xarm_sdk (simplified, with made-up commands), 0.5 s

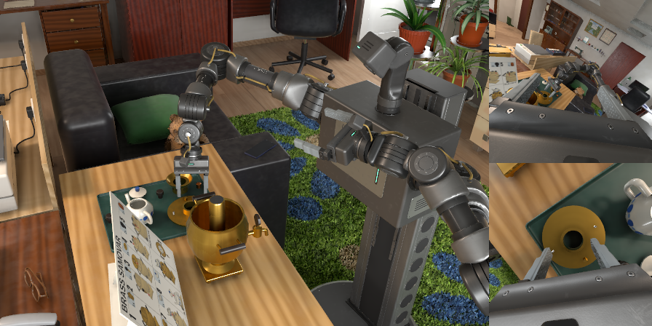R 480 -369 83, 14 23 -96, 88 -48 2, 75. L 362 59 503, 25 -97 -7, -93 -26 28, 110. Base. Camera 1052 829 1094, -45 -70 -56, -84 54 1
right.set_servo_cartesian([480.0, -369.2, 82.9, 179.0, -15.5, 61.7])
right.set_gripper_position(576)
left.set_servo_cartesian([361.7, 59.0, 503.2, 104.4, -73.5, 0.7])
left.set_gripper_position(850)
base.move(0.0, 0.0, 0.0)

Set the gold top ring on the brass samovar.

right.set_servo_cartesian([484.4, -372.2, 63.9, 180.0, -16.4, 61.3])
left.set_servo_cartesian([361.8, 59.8, 503.1, 104.1, -73.5, 0.8])
